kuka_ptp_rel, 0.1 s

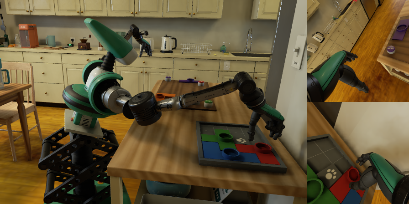R joints 134 81 -89 55 91 -75 -19, 546 -679 931, 2 -2 -100, 99 -15 2, 69, tips 15 4 125, 24 88 126, 6 88 126, -10 41 58, -22 40 52. L joints 113 77 -43 91 65 -109 29, 510 510 1058, 0 0 -100, -87 -49 0, 96, tips 15 12 123, 21 -106 124, 4 -106 125, -12 -107 122, -28 -104 102. Torso joints 88. Base. Camera -56 -1222 1284, 33 89 -32, 94 -34 2

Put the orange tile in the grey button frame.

R: PTP_REL {A1 -0.30, A2 2.42, A3 0.68, A4 6.64, A5 -0.52, A6 -0.62, A7 3.58}
R: GRIP(72.3)
R: SET_index({index_x -1.0, index_y 0.5, index_z 0.1})
R: SET_little({little_x 0.8, little_y -0.9, little_z 3.5})
L: PTP_REL {A1 -0.01, A2 -0.06, A3 -0.02, A4 -0.05, A5 -0.04, A6 0.01, A7 -0.01}
